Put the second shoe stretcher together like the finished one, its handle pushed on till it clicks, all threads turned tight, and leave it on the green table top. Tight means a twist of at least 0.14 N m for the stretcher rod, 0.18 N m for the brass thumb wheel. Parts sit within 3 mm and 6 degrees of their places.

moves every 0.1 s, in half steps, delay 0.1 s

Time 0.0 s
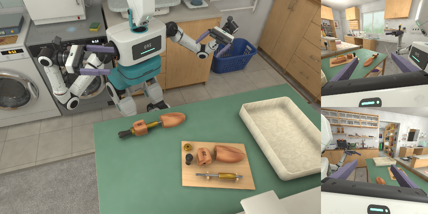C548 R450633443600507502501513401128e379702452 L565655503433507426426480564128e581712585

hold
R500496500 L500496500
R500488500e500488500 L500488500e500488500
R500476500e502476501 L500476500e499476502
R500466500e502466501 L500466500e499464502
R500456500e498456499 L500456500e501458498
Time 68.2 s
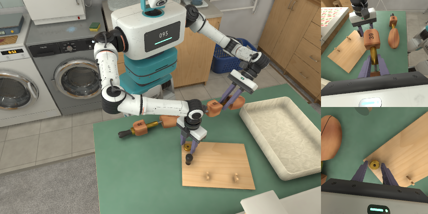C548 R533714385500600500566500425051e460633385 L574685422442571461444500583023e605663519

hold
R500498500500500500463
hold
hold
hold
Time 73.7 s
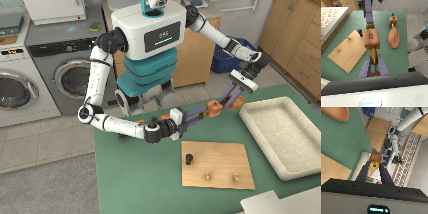C548 R549675405581521555508403525037e427671400 L574685422442571461444500583023e605663518

hold
R502500501
R506500505
R511502509
R516504513
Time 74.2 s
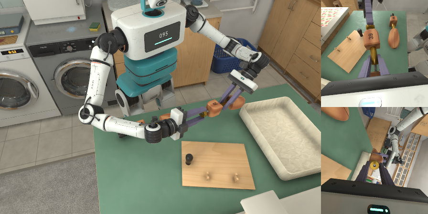C548 R550675405581521555508403525037e428672401 L574685422442571461444500583023e605663518

R517504514
R515502510
R511502506512502507500
R503500503549512532500
R499498502581522553500
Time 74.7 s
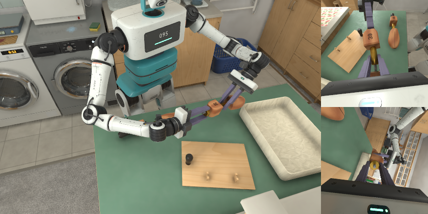C548 R553676408581521555514402516037e431672401 L574685422442571461443499582023e605663519

R497498500593524560500
R500498500594524561500
R500498500594524561500e491470482
R500498500594524561500
R500498500596524563500
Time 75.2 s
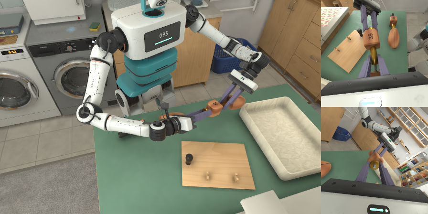C548 R553676408581521555555441441037e428666397 L574685422442571461444500583023e605663518

R500498500596524563500
R500498500594526561500
R500498500594526561500
R500498500596524563500
R500498500596524563500
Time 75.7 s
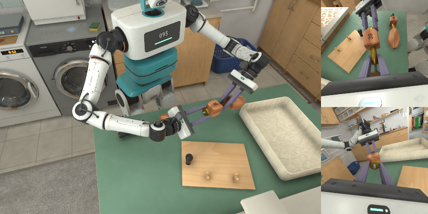C548 R553676408581521555542545421037e427659393 L574685422442571461444500583023e605663518

R500498500594524561500e497466485
R500498500594524561500
R500498500596524563500
R500498500596524563500
R500498500594524561500
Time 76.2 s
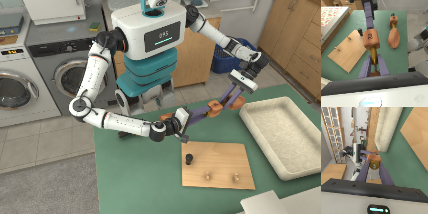C548 R553676408581521555481598491037e427650389 L574685422442572461443499582023e605663518

R500498500594524561500
R500498500596524563500
R500498500596524563500
R500498500594524561500
R500500500594524561500
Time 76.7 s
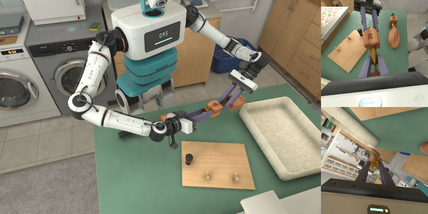C548 R553676408581521556441539571037e428643386 L574685422442572461443500582023e605663518

R500500500594524561500
R500500500593524563500
R500498500595524564500e512460492
R499498502595524564500
R499498502594524561500
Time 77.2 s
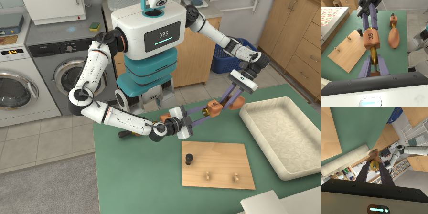C548 R553676408581520555468437570037e430634384 L574685422442571461443499582023e605663518

R500500500582520554500
R500498500546510529500
R500498500514502509500
R499498502503500500500
hold
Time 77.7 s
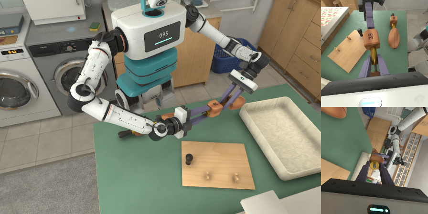C548 R554676408581521555508404525037e433628383 L574685422442571461443499582023e605663518

R499498502500500500510
R499498502500500500509
hold
R500500500
hold
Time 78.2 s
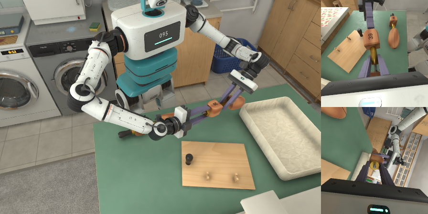C548 R554676408581521555508404525045e433628383 L574685422442571461444500583023e605663519

hold
R499500502489496491500
R499500502454488468500
R500500500424480448500
R500500500412476441500
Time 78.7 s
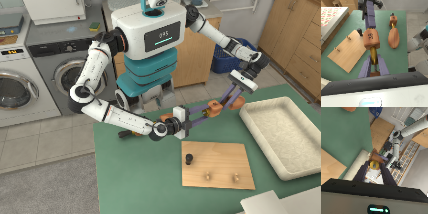C548 R554676408581520555490412547046e432630384 L574685422442572461444500583023e605663518

R498500499409478441500
R497500500410478440500
R499498502410476440500
R500500500410478440500
R500500500410478440500
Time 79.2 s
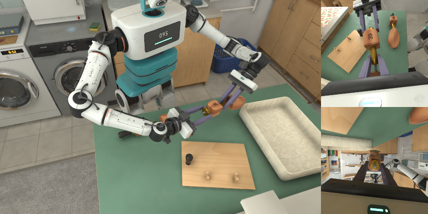C548 R554676408580521555444496583046e429639385 L574685422442571461444500583023e605663518

R499500502410476440500
R500500500410476440500
R500500500412478441500e496522507
R499498502412478441500
R499498502410478440500
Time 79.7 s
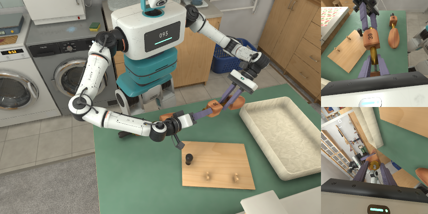C548 R553676408581522555456584532046e427646387 L574685422442571461444500583023e605663518

R502500501411476438500
R502500501410476440500
R500500500410478440500
R500498500410476440500
R499500502410476440500e502522510
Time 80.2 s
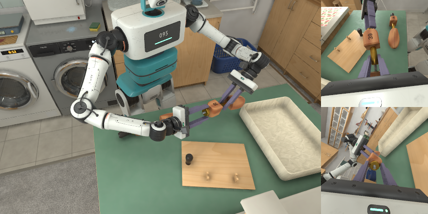C548 R554676408581521555507589455046e427655391 L574685422442571461444500583023e605663518

R500500500410478440500
R500500500410478440500
R499500502410476440500
R499498502422478447500
R500498500457488470500
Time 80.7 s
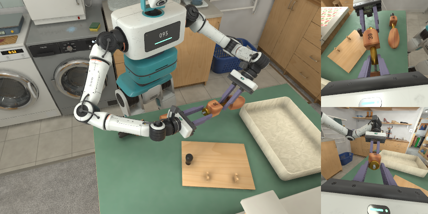C548 R553676408581521555556498417046e427662394 L574685422442572461444500583023e605663518

R500500500488498493460
R499500502500500500460
R500500500500500500460
hold
R500498500500500500460
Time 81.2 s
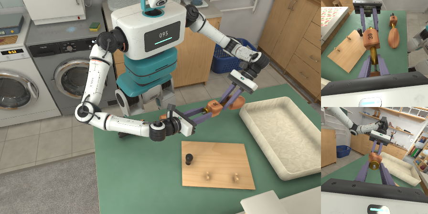C548 R553676408581521555558484420038e428664395 L574685422442572461443500582023e605663518

hold
R500498500512504507500 L499496502500502500500
R500500500547512531500
R500500500576520552500
R500500500588522559500e495468483
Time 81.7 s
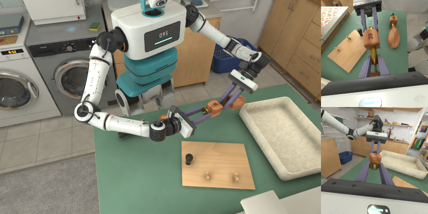C548 R554676408581521555553513416037e428663395 L574685422442572461443499583023e605663518

R500500500590524560500
R500498500590524560500
R500498500590524560500
R502498501590524560500
R502500501590524560500
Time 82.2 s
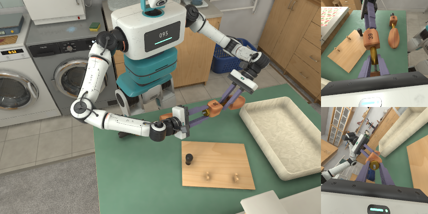C548 R553676408581521555504591459037e427654391 L574685422442572461444500583023e605663518

R500500500590524560500
R500498500588524559500 L500498500
R500498500588524559500
R502498501590524560500
R500498500591524559500e506470489
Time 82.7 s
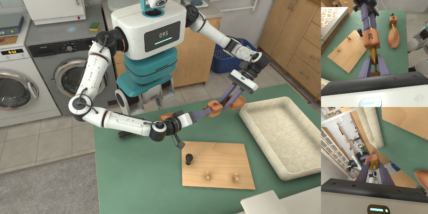C548 R554676408581522555450575544037e427647388 L574685422442571461444500583023e605663518

R500498500591524559500
R500498500590524560500
R500498500590522560500
R502500501588524559500
R502498501588524559500
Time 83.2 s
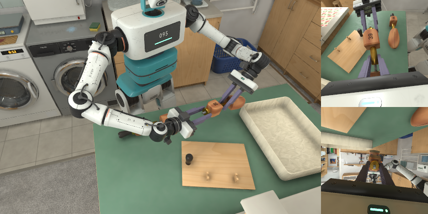C548 R554676408580521556445490583037e429639385 L574685422442571461444499583023e605663518

R500498500590524560500
R500498500590524560500
R500500500590524560500
R500500500579520552500
R500500500544512528500
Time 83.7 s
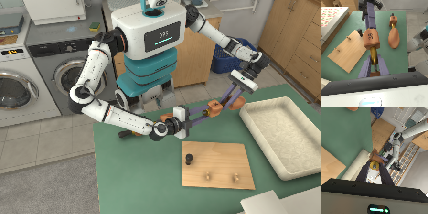C548 R554676408581521555499407536037e432631384 L574685422442571461444499583023e605663518

hold
R500498500 L499496502
hold
R500498500500500500510
R500498500500500500509
hold
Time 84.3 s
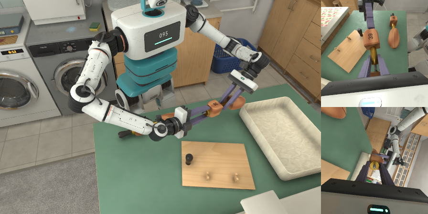C548 R554676408581520555507403525037e433630383 L574685422442571461444500583023e605663518

R500500500
R499502502488498493500e497496500
R499500502453488469500
R499500502424480448500
R500502500412478441500
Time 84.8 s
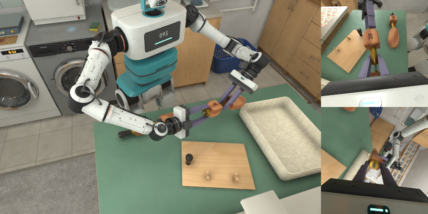C548 R554676408581521555490412547046e432630384 L574685422442572462444500583023e605663518

R500500500410478440500
R500498500410476440500
R500500500410476440500
R499500502410478440500
R499500502410478440500
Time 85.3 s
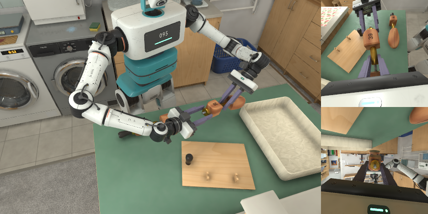C548 R554676408580521556444496583046e430639385 L574685422442572461444500583023e605663518

R499500502410478440500
R500500500410478440500
R500500500410476440500
R500500500412476441500e499522507
R500500500412478441500
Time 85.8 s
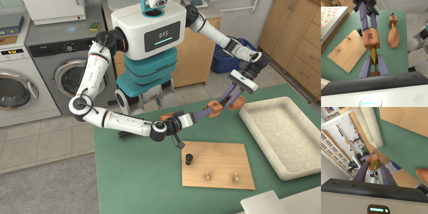C548 R554676408580521555456584532046e428647388 L574685422442572461444500583023e605663518

R499498502410478440500
R499498502410476440500
R500500500410476440500
R500500500411476438500
R500500500411476438500
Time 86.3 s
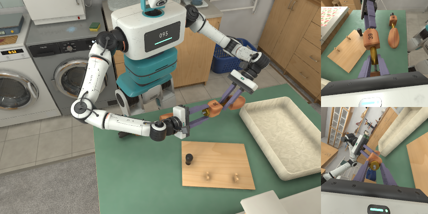C548 R554676408581522555513584447046e427655391 L574685422442572461444500583023e605663518

R500500500410478440500e501522511
R500500500410478440500
R499498502410476440500
R499500502422480447500
R500500500457490470500
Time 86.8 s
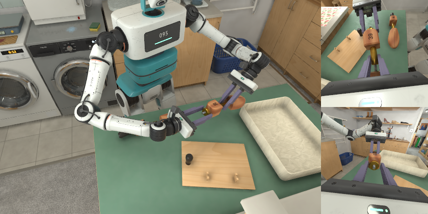C548 R554676408581521555557498418046e428662394 L574685422442572461444500583023e605663518

R500498500488496493460
R500498500498500499460
R500500503500500500460
R499500502
R500500500500500500460
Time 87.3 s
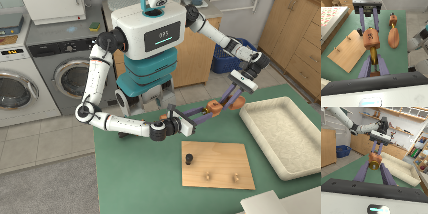C548 R554676408581521555558484420038e428664395 L574685422442572461444500583023e605663518

R501500498500500500490
R500500500512504507490
R500498500546514532490
R500498500576520552500
R500500500588522559500
